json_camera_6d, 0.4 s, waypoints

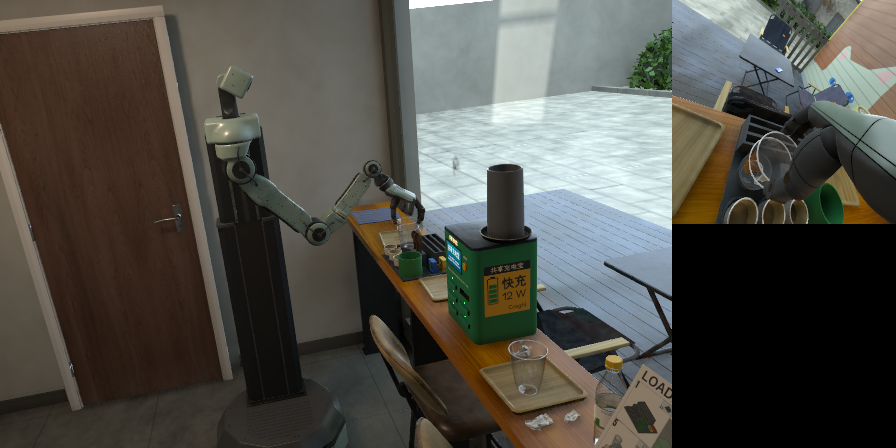R 297 -17 2304, 11 95 28, 98 -5 -21, 78, tips 20 8 149, 31 105 150, 8 105 150, -14 51 69. Base. Camera 881, -11 -95 -31
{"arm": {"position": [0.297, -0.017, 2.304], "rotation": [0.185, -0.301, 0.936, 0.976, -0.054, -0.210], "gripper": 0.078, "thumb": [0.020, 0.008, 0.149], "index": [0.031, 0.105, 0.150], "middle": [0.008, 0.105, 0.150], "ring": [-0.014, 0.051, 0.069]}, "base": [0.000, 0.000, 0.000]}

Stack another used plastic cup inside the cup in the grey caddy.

{"arm": {"position": [0.298, -0.009, 2.306], "rotation": [0.184, -0.302, 0.935, 0.976, -0.055, -0.210], "gripper": 0.063, "thumb": [0.020, 0.014, 0.149], "index": [0.031, 0.102, 0.150], "middle": [0.008, 0.101, 0.150], "ring": [-0.014, 0.051, 0.068]}, "base": [0.000, 0.000, 0.000]}
